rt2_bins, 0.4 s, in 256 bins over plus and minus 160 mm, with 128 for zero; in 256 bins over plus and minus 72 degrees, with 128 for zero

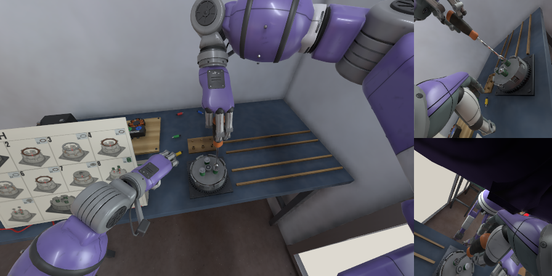R 396 -123 273, 0 0 -100, -99 17 0, 44, tips 15 17 124, 24 76 126, 6 76 125, -10 40 66. L 408 47 95, 42 -3 -91, -59 75 -29, 70, tips 15 -4 125, 21 -89 125, 4 -89 125, -12 -90 122. Base. Camera 133 -20 538, 65 -17 -74, -25 -97 0

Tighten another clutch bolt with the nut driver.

0 130 128 128 128 128 124 177 128 134 128 128 123 128 128 124 128 128 128 128 128 128 128 128 128 128 69 128 128 128 128 128 128 128 128 128 128 128 128 128 128 128
